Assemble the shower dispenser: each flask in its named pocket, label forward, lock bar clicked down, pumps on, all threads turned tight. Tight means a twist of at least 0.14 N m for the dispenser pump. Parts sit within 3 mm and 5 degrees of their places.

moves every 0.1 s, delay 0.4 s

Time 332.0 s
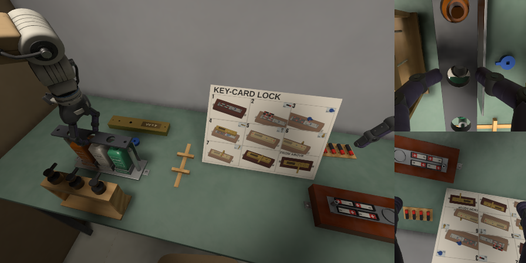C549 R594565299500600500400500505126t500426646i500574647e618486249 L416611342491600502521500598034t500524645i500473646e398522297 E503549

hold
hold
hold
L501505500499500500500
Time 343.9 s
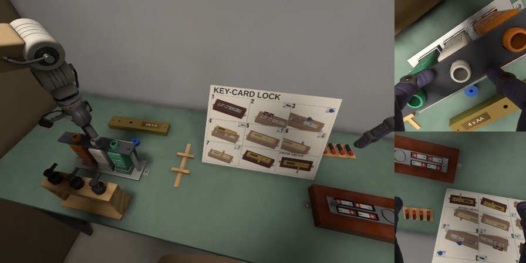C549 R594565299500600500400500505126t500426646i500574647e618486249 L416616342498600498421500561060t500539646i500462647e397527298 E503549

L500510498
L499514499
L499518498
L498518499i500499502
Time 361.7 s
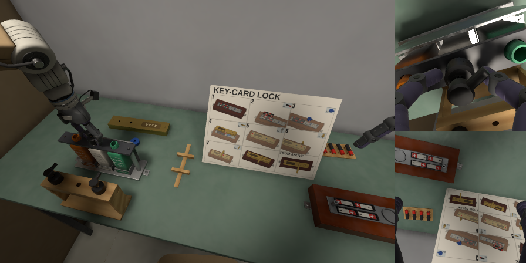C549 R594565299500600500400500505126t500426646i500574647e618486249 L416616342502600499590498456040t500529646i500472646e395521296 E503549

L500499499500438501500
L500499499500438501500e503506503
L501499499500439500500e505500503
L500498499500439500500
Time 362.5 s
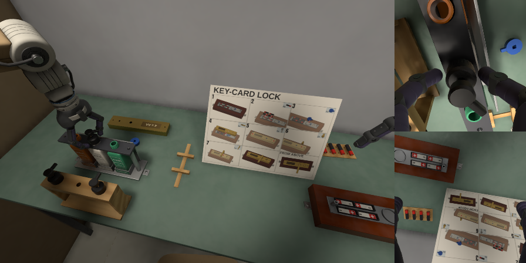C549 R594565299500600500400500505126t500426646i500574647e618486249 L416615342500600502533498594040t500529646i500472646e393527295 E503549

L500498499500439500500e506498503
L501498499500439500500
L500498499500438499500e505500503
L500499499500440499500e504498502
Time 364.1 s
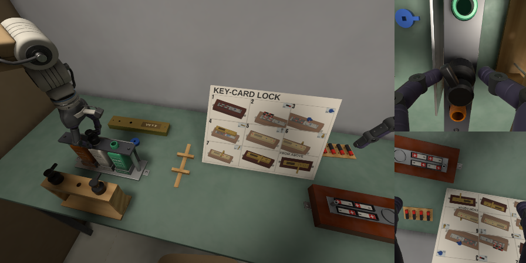C549 R593565299500600500400500505126t500426646i500574647e618486249 L416615342500600500500500400040t500529646i500472646e394527296 E503549

hold
L500499498t500496500i500505500
hold
Lt500496500
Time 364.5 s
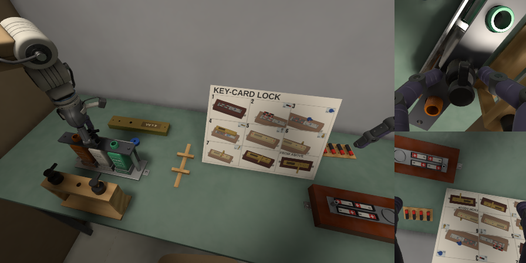C549 R594565299500600500400500505126t500426646i500574647e618486249 L416615342500600500542500409040t500529646i500472646e394528296 E503549

Lt500496500i500504500
Lt500496500i500504500
Lt500501500i500501500
Lt500492498i500513496
Lt500483494i500525490
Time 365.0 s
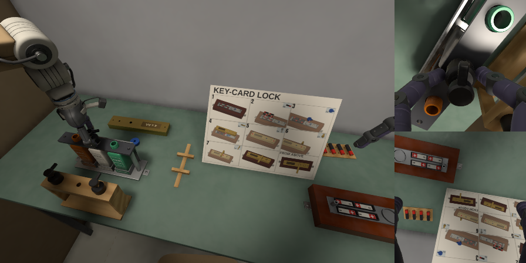C549 R594565299500600500400500505126t500426646i500574647e618486249 L416615342500600500541500409031t500524646i500477646e394528296 E503549

L500499499500504500500t500476490i500533484
L500498499501524500500e504493501
L500498498501546500500t500476490i500533484
L500498498500558500500t500477490
L500499499500561500500
L500499499500561500500
L500499498500561500500
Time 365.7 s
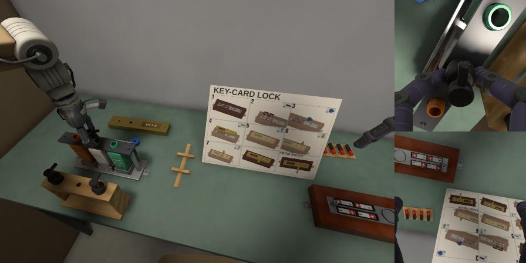C549 R594565299500600500400500505126t500426646i500574647e618486249 L416615342500600500529500404026t500522645i500479646e394527296 E503549

L500498499500561500500
L500498498500561500500e504498502
L500498498500562500500e502503502
L500499498500562500500
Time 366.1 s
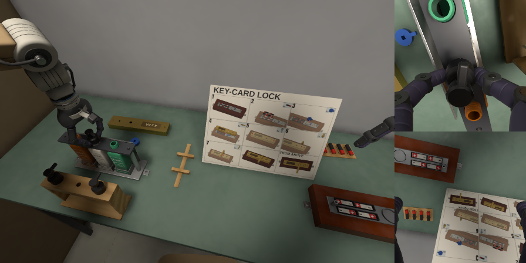C549 R594565299500600500400500505126t500426646i500574647e618486249 L416615342500600500448500414026t500521645i500479646e395524296 E503549

L500499499501562500500e503501502
L500498499501561500500e501502501
L500498498501562501500
L500499498500562501500e503502502
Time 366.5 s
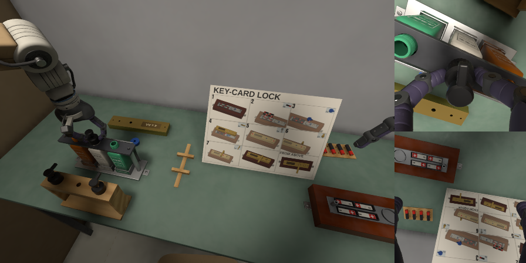C549 R594565299500600500400500505126t500426646i500574647e618486249 L416615342500600500401500484026t500521645i500479646e395523296 E503549

L500499499500561500500
L500499499500562500500e502503502
L500498499501562500500
L499498498500561500500e501502501
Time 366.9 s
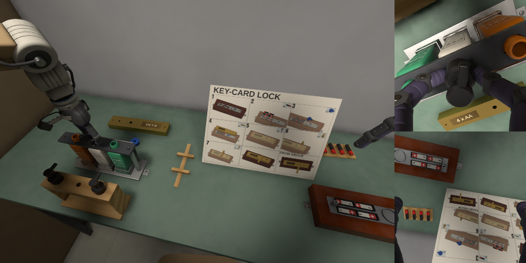C549 R594565299500600500400500505126t500426646i500574647e618486249 L416615342500600500424500565026t500521645i500479646e395523296 E503549

L500498498500561500500
L500499499501562501500e503501502
L500498499501562500500e502503502
L500498498500561500500
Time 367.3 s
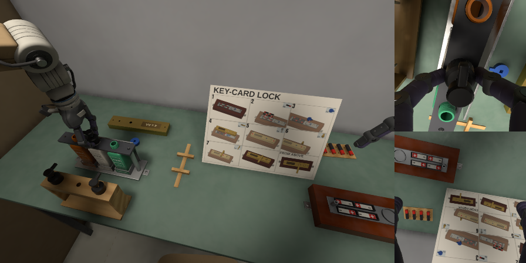C549 R594565299500600500400500505126t500426646i500574647e618486249 L416616342500600500501500600026t500521645i500479646e395523296 E503549

L500499498500560500500e502500501
L500498499501562500500
L500499499500562500500
L500498499500558500500
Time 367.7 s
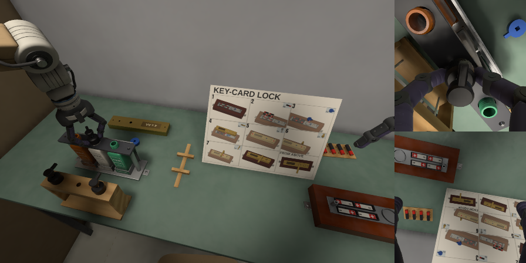C549 R594565299500600500400500505126t500426646i500574647e618486249 L416616342500600500577500563026t500521645i500479646e395523296 E503549

L500498498500538500500
hold
hold
hold
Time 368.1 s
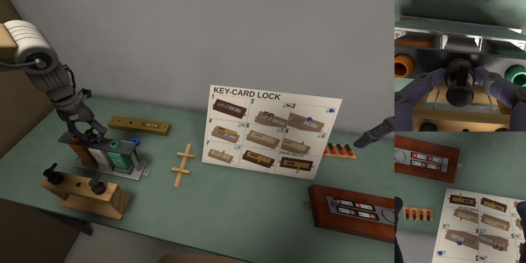C549 R594565299500600500400500505126t500426646i500574647e618486249 L416616342500600500598500483026t500521645i500479646e396521296 E503549

Lt500488496i500518494
Lt500499500i500501500
Lt500502500i500498500
Lt500504500i500496500
Lt500504500
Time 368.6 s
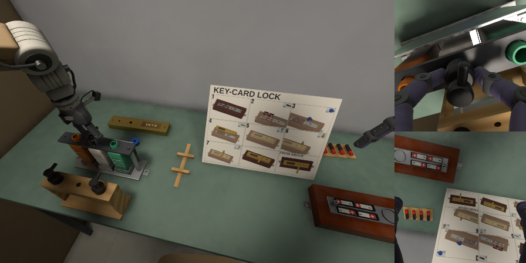C549 R594565299500600500400500505126t500426646i500574647e618486249 L416616342500600500587500451026t500521645i500479646e397520296 E503549

hold
L500499499i500498500
Lt500501500i500498500
L500499499500487500500t500501500i500498500
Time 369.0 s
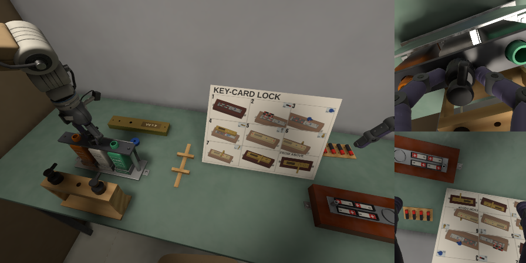C549 R594565299500600500400500505126t500426646i500574647e618486249 L416616342500600500587500452033t500525646i500476646e397520296 E503549

L500499498500464500500t500501500
L500499498500446500500t500501500
L499499498500439500500
L499498499500438500500
L500499499500438500500
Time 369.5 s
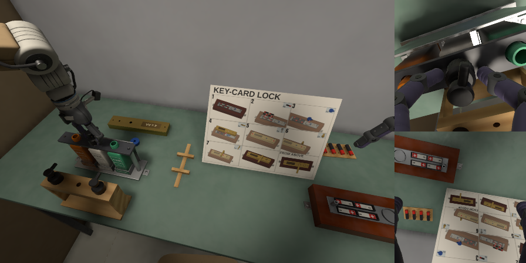C549 R594565299500600500400500505126t500426646i500574647e618486249 L416616342500600500590500457038t500527646i500473647e397520296 E503549

L500499499500437500500
L500499498500439500500
L500498498500437500500e501502501
L500498499500438500500e504498502
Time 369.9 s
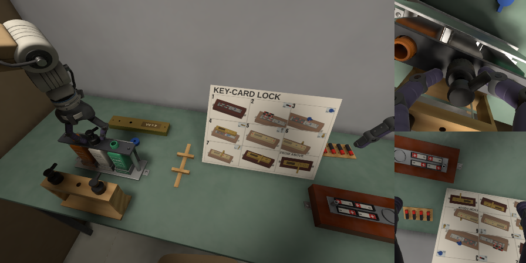C549 R594565299500600500400500505126t500426646i500574647e618486249 L416616342500600500594500535039t500528646i500472647e395524296 E503549

L501498499500439500500
L501499499500438500500e503501502
L500499498500439500500
L500499499500437500500e502499501
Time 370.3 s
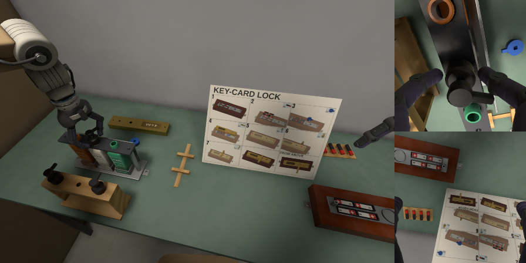C549 R594565299500600500400500505126t500426646i500574647e618486249 L416616342500600500531500595039t500528646i500472647e394527296 E503549

L499499498500450500500
L500498499500474500500
hold
hold
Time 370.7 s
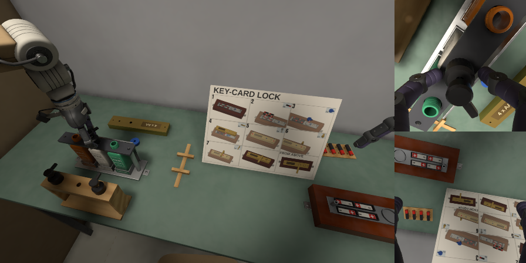C549 R593565299500600500400500505126t500426646i500574647e618486249 L416616342500600500448500586039t500528646i500472647e394528296 E503549

L500499498
Lt500495500i500505500
hold
Li500505500
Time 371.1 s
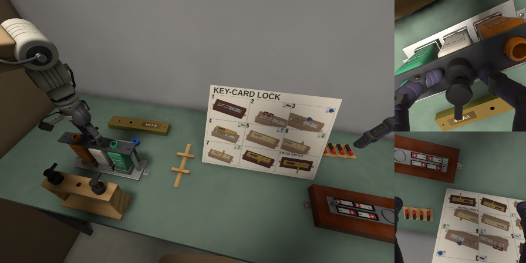C549 R594565299500600500400500505126t500426646i500574647e618486249 L416616342500600500416500554039t500528646i500472647e394528296 E503549

Lt500496500i500505500
Lt500499500i500501500
Lt500491497i500513495
Lt500483493i500526489
Lt500477490i500534484
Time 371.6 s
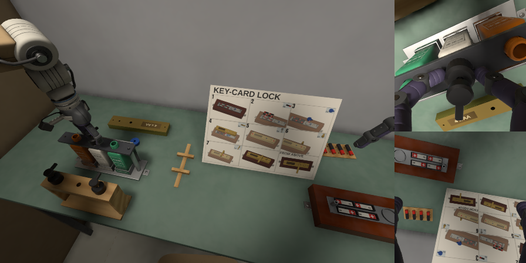C549 R594565299500600500400500505126t500426646i500574647e618486249 L416616342500600500416500554030t500524646i500477647e394528296 E503549

L500499499500512500500
L500498498500533500500t500478491e504493501
L500498498500549500500
L500498498500554500500
L500499499500555500500
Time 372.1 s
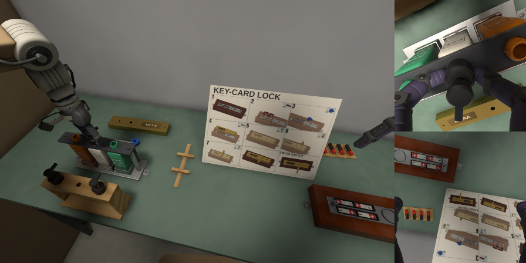C549 R594565299500600500400500505126t500426646i500574647e618486249 L416616342500600500416500554026t500522645i500479646e394528296 E503549

L500499499501556500500
L500498499501555500500
L500498498500556500500e502500501
L500499498500557500500
